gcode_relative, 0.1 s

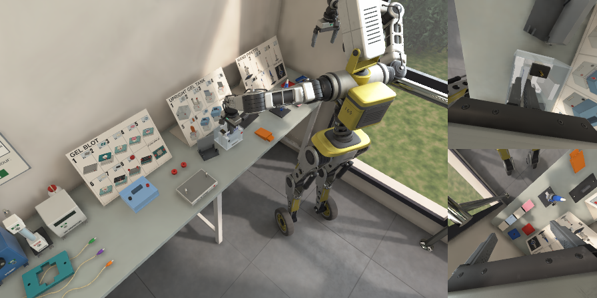R 397 -69 436, 0 0 -100, 0 100 0, 110. L 245 514 103, 0 0 -100, 93 38 0, 7. Base. Camera -739 905 1163, 62 -22 -75, -34 -94 0

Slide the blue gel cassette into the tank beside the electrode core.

T2 G91 G1 X0.0 Y0.0 Z0.0 A0.0 B0.0 C0.0 S22.1
